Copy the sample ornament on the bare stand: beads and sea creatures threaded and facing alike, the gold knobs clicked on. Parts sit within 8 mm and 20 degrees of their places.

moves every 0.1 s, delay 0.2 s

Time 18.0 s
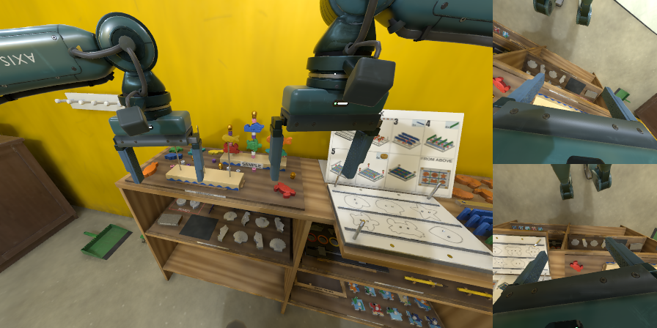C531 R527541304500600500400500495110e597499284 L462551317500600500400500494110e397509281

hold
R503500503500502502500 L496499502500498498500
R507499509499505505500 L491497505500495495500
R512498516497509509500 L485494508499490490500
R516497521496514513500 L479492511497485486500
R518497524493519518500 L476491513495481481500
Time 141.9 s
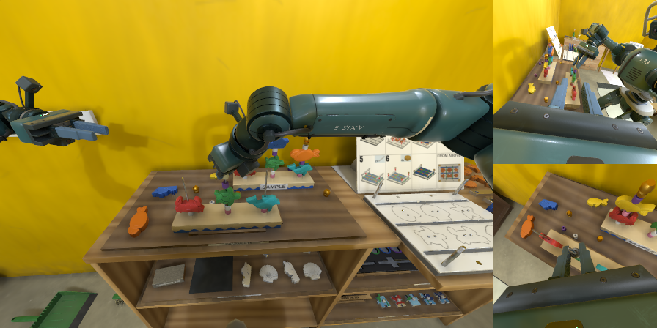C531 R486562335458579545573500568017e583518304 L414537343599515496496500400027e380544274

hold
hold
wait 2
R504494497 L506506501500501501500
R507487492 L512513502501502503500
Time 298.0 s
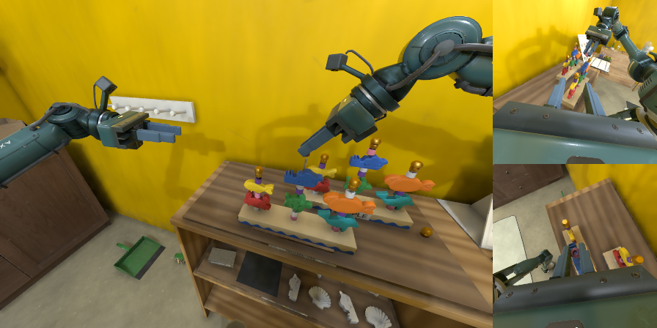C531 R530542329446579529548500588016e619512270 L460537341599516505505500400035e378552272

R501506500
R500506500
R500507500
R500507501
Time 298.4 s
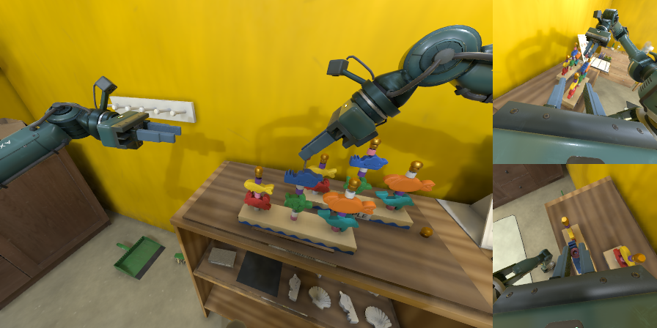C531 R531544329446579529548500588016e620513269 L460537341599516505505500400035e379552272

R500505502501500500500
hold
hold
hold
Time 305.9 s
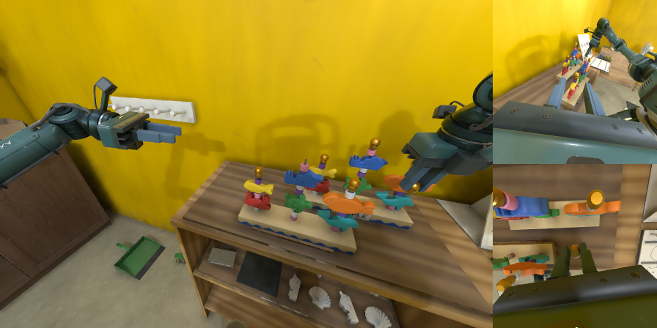C531 R590560323503598520599500487020e632534255 L460537341599516505505500400035e378552272

R453473503500494500500
R452474503501494501500
R451477503501495501500
R449481503500496500500e472470523
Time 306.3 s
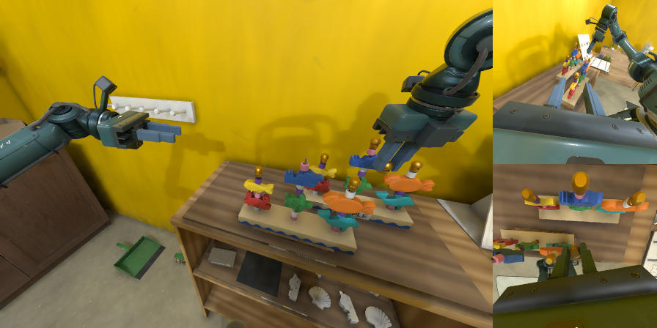C531 R571548324501598521600500497020e625520265 L460537341599516505505500400035e379552272

R448487503e469471523
R448491503e467474522
R452496503
R457498503
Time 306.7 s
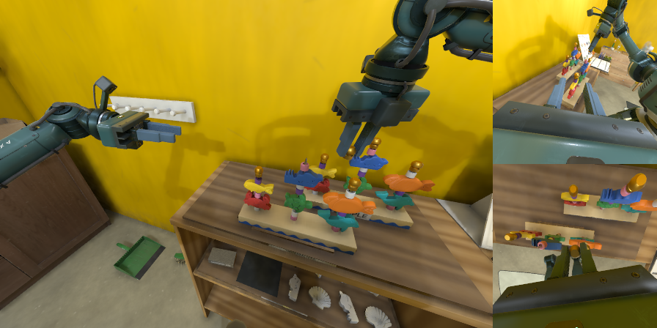C531 R550541325500598521600499502020e613508275 L460537341599516505505500400035e379552272

R468500502
R479500501
R490500501
hold
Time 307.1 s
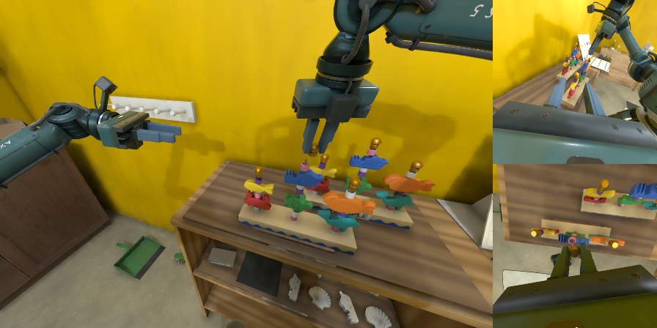C531 R534540326500598521600500502020e601501283 L460537341599516505505500400035e379552272

hold
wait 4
R500501501
R501502503
R502503504
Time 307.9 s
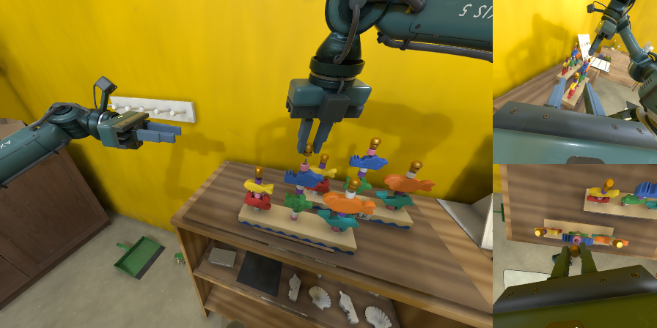C531 R532540326500598521600500502020e599500284 L460537341599516505505500400035e379552272

R502503505
R502503504
R502504504
R501505502
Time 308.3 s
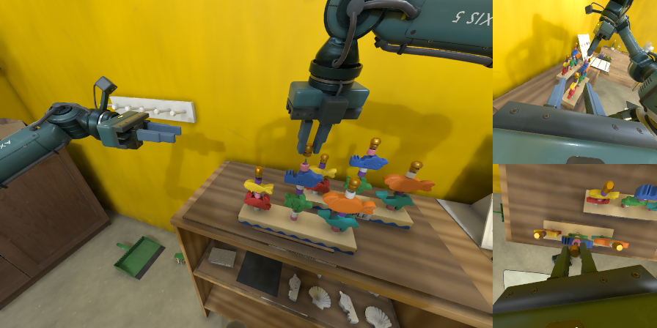C531 R532541328500598521600500502020e599501285 L460537341599516505505500400035e379552272

R501506501
R500506500
R500505500
hold
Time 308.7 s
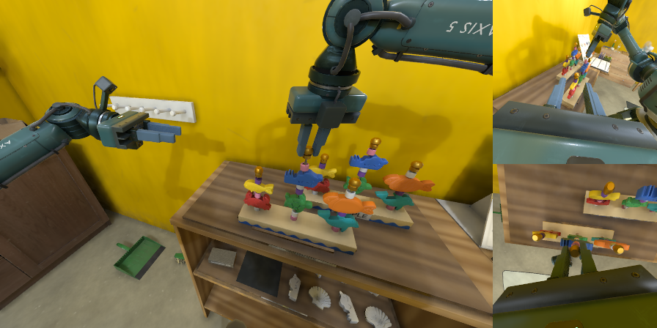C531 R533543329500598521600500502020e599502285 L460537341599516505505500400035e379552272

hold
hold
R500502500
R500505500
R500506500
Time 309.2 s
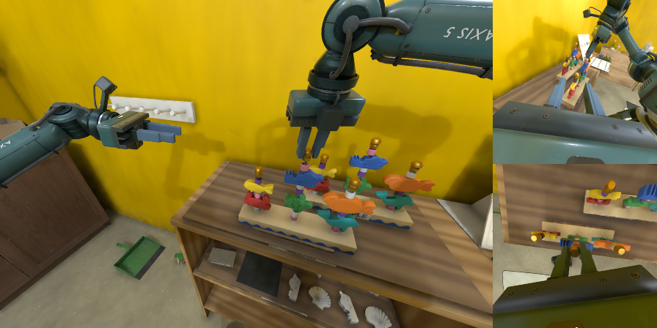C531 R533544328500598521600500502020e599502285 L460537341599516505505500400035e379552272

R500506500
R500509500
R500511501
hold
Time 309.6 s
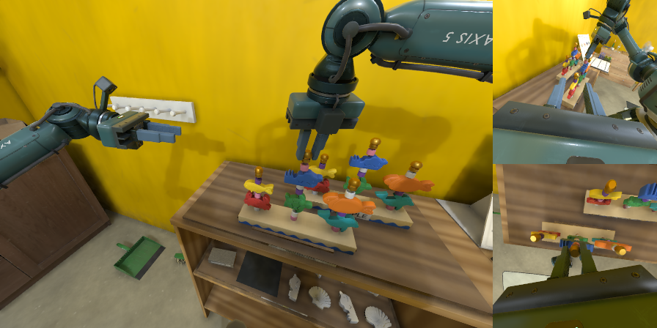C531 R533545329500598522600500502020e600503286 L460537341599516505505500400035e379552272

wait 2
R500508501
R500505501
R500502500
R500499500
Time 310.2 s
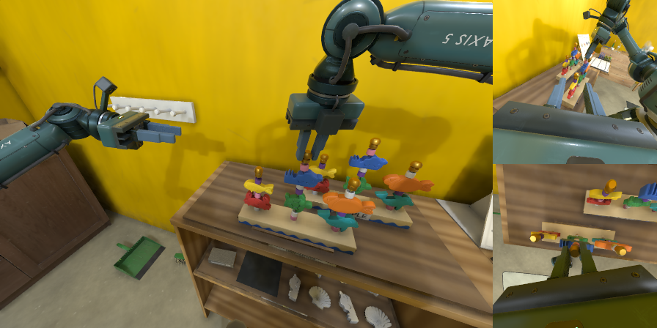C531 R533546329500598522600500502020e600503286 L460537341599516505505500400035e379552273

hold
hold
hold
hold
hold
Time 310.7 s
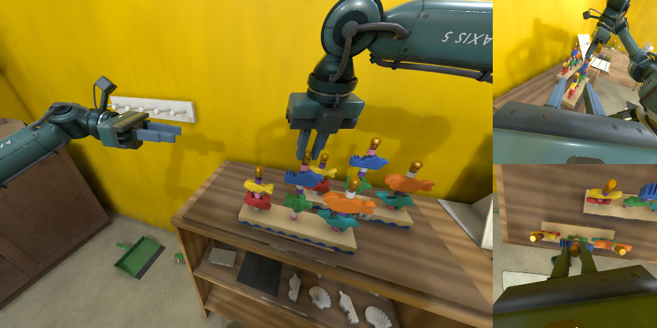C531 R533545328500598521600500502020e600503285 L460537341599516505505500400035e378552272

R500499500500500500513
hold
R500499500
hold
hold
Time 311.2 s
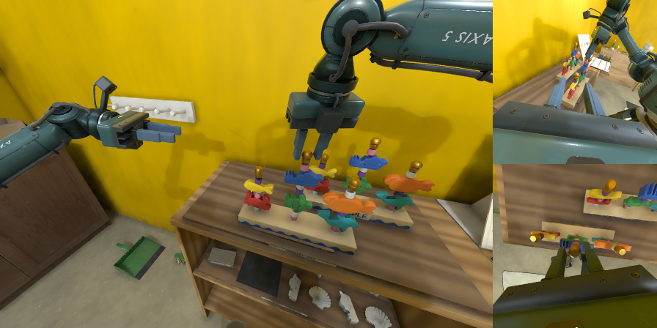C531 R533545328500598521600500502033e600503285 L460537341599516505505500400035e379552272

hold
R500493498 L500500500500500500540
R502485496500499501540e501493493 L500500500500500500540
R510482494501496503540 L500500500500500500540
R520484494501493505540 L500500500500500500535
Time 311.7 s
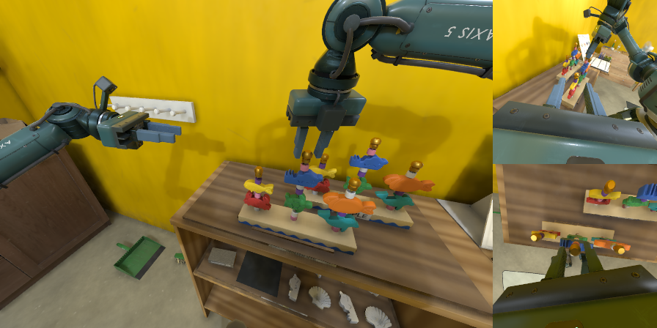C531 R533543328500598521600500502033e599503285 L460537341599516505505500400041e379552272

R531488494503487509534
R537493494504482513500
R541495494507478516500
R541495494509476518500
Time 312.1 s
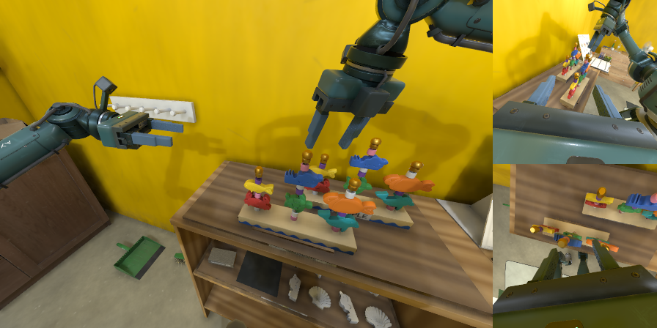C531 R542537326487596523598510516068e609505279 L460537341599516505505500400077e379552272

R539495495511476518500
R537496495513476518500
R536496495515477518500
R535497494516478518500
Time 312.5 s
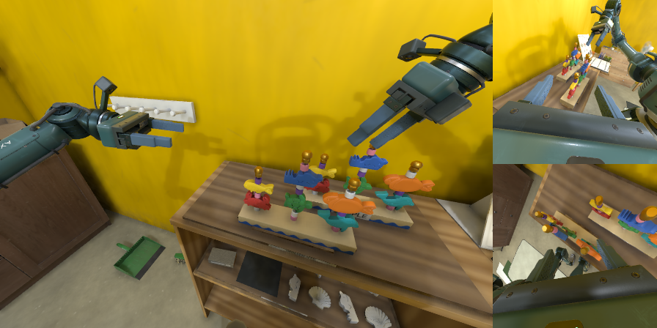C531 R559535323455585526582529550080e626524264 L460537341599516505505500400080e378552272

R535498495518479518500
R536500495519481518500
R538501494521482518500
R539502493522484517500
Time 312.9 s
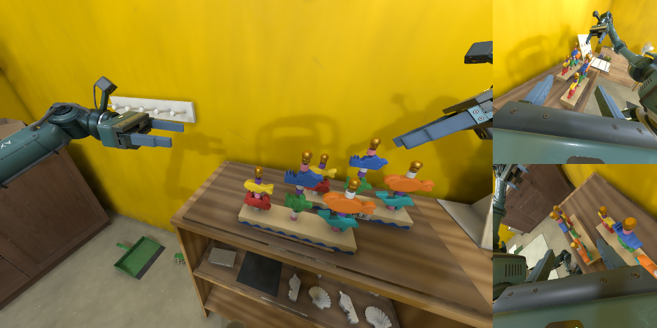C531 R574534321426563525553531579080e633539250 L460537341599516505505500400080e379552272

R541503493522486517500
R542504494521488516500
R538504494518491513500
R532504495514494510500
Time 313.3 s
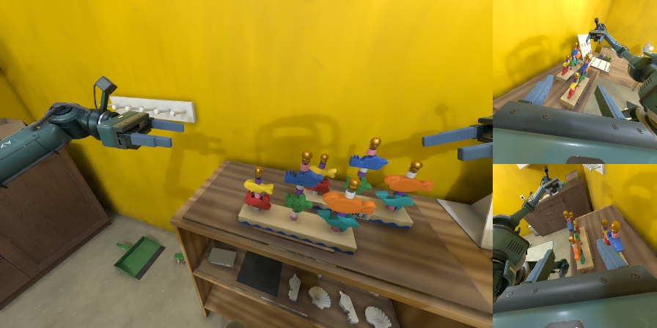C531 R591535318408534522528515595080e635546239 L460537341599516505505500400080e379552272

R524503496509496507500
R517502498506498504500
R508501499
hold
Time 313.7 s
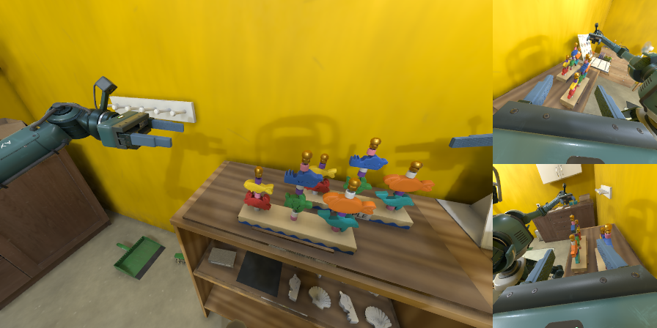C531 R603536316403517519519501598080e635547237 L460537341599516505505500400080e378552272

hold
hold
hold
hold
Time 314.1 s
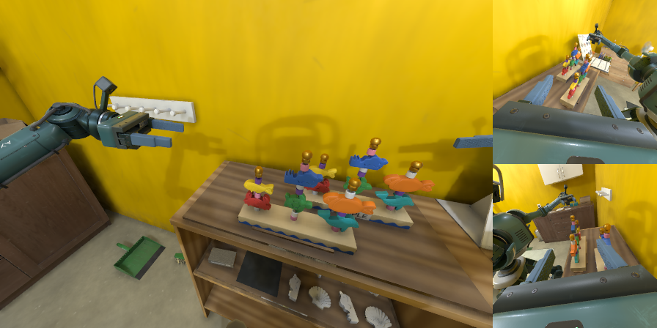C531 R605536316403516519519499598080e635547238 L460537341599516505505500400080e379552272

hold
hold
hold
hold
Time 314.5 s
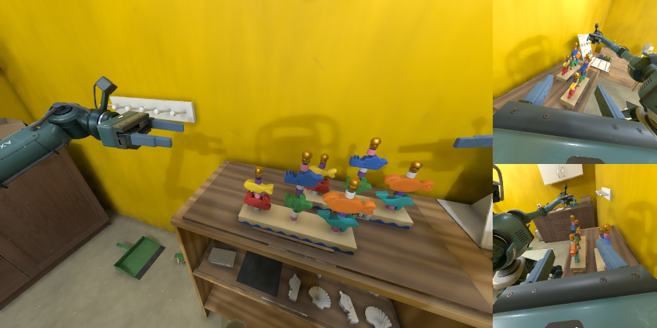C531 R605536316403516519519500598080e635547238 L460537341599516505505500400080e379552272

done
